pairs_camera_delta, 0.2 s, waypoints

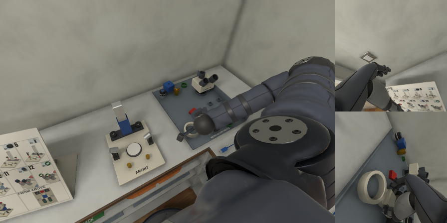R 168 60 732, 47 43 77, -34 -72 60, 37, tips 15 21 124, 23 73 126, 6 73 125, -10 40 61, -21 40 55. L -475 -9 267, 0 64 77, 65 59 -49, 96, tips 15 12 123, 21 -106 124, 4 -106 125, -13 -107 122, -28 -104 102. Base. Head -40 50. Camera 643, 0 -64 -77

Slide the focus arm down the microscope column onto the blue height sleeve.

R: position x=+0 y=-20 z=-25 rotation rx=+0.4 ry=-0.2 rz=-0.2 grip=-15 thumb thumb_x=+6 thumb_y=+47 thumb_z=-22 index index_x=-3 index_y=-27 index_z=-9 middle middle_x=-1 middle_y=-25 middle_z=-10 ring ring_x=+0 ring_y=+1 ring_z=-3 little little_x=+0 little_y=+1 little_z=-3 | L: position x=+0 y=+1 z=+0 | base forward=+0 left=+0 turn_left=-0.1 | head pan=+0.1 tilt=-0.2
